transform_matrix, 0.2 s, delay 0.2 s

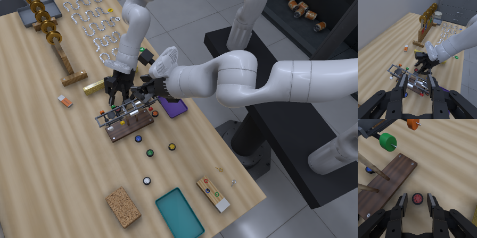R 703 -156 39, 44 43 -79, 69 -72 0, 40. L 636 -38 268, 42 -64 -65, -82 -57 3, 40. Camera 744 364 828, -25 -41 -88, -91 40 7
right matrix: 0.572 0.691 0.442 0.703 0.544 -0.723 0.425 -0.156 0.613 -0.003 -0.790 0.039; gripper: 0.040
left matrix: 0.387 -0.823 0.415 0.636 -0.525 -0.567 -0.635 -0.038 0.758 0.028 -0.651 0.268; gripper: 0.040

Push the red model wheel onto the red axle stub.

right matrix: 0.570 0.690 0.446 0.707 0.544 -0.724 0.424 -0.153 0.616 0.001 -0.788 0.028; gripper: 0.000
